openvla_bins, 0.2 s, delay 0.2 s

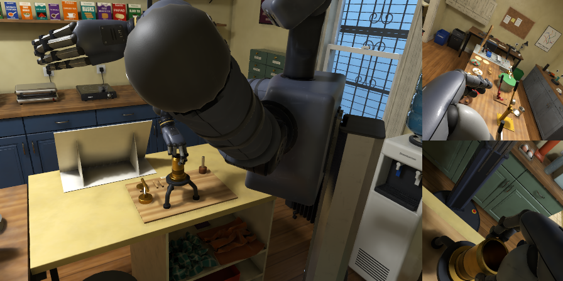R -134 75 1246, -5 92 38, 59 33 -74, 45, tips 16 16 125, 24 76 125, 6 76 125, -10 40 66, -21 39 60. L -274 -183 598, -78 10 62, 60 -21 78, 96, tips 15 12 123, 21 -106 124, 4 -106 125, -13 -107 122, -28 -104 102. Base. Camera 760, 4 -92 -39

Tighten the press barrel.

128 128 127 126 158 141 71 128 133 126 128 126 128 128 126 128 128 128 127 129 128 127 128 128 128 128 128 128 255 128 128 128 128 128 128 128 128 128 128 128 128 128 128 128 128 128 128
